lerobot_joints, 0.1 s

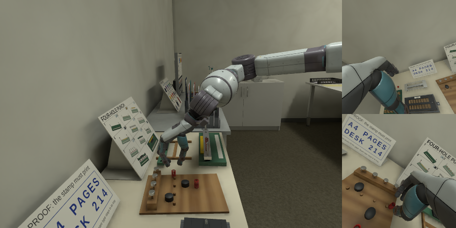R joints 108 49 -98 101 45 -64 77, 812 -228 78, 1 0 -100, 98 -19 1, 25, tips 21 36 153, 34 81 155, 9 81 154. L joints 136 41 -72 100 76 -103 61, 724 149 590, 0 0 -100, -99 -12 0, 119, tips 22 14 152, 30 -130 154, 6 -130 154. Torso joints 450. Camera 868 541 479, -7 -96 -26, -100 8 -4
{"right_j1.pos": 108.4, "right_j2.pos": 49.0, "right_j3.pos": -98.3, "right_j4.pos": 101.0, "right_j5.pos": 44.5, "right_j6.pos": -64.3, "right_j7.pos": 77.4, "right_grip.pos": 21, "right_thumb_x.pos": 20.8, "right_thumb_y.pos": 35.5, "right_thumb_z.pos": 153.3, "right_index_x.pos": 33.7, "right_index_y.pos": 81.1, "right_index_z.pos": 154.9, "right_middle_x.pos": 9.4, "right_middle_y.pos": 80.8, "right_middle_z.pos": 154.2, "left_j1.pos": 136.5, "left_j2.pos": 40.7, "left_j3.pos": -71.6, "left_j4.pos": 99.5, "left_j5.pos": 76.5, "left_j6.pos": -102.6, "left_j7.pos": 60.8, "left_grip.pos": 100, "left_thumb_x.pos": 21.5, "left_thumb_y.pos": 13.6, "left_thumb_z.pos": 151.9, "left_index_x.pos": 29.9, "left_index_y.pos": -129.6, "left_index_z.pos": 153.6, "left_middle_x.pos": 5.8, "left_middle_y.pos": -130.1, "left_middle_z.pos": 154.5, "t1.pos": 450.0}

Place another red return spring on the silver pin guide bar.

{"right_j1.pos": 106.4, "right_j2.pos": 48.2, "right_j3.pos": -98.4, "right_j4.pos": 99.9, "right_j5.pos": 42.6, "right_j6.pos": -63.3, "right_j7.pos": 78.3, "right_grip.pos": 21, "right_thumb_x.pos": 21.0, "right_thumb_y.pos": 36.0, "right_thumb_z.pos": 153.3, "right_index_x.pos": 33.6, "right_index_y.pos": 81.1, "right_index_z.pos": 154.9, "right_middle_x.pos": 9.4, "right_middle_y.pos": 80.3, "right_middle_z.pos": 154.2, "left_j1.pos": 136.5, "left_j2.pos": 40.7, "left_j3.pos": -71.6, "left_j4.pos": 99.5, "left_j5.pos": 76.5, "left_j6.pos": -102.6, "left_j7.pos": 60.8, "left_grip.pos": 100, "left_thumb_x.pos": 21.5, "left_thumb_y.pos": 13.6, "left_thumb_z.pos": 151.9, "left_index_x.pos": 29.9, "left_index_y.pos": -129.6, "left_index_z.pos": 153.6, "left_middle_x.pos": 5.8, "left_middle_y.pos": -130.1, "left_middle_z.pos": 154.5, "t1.pos": 449.8}
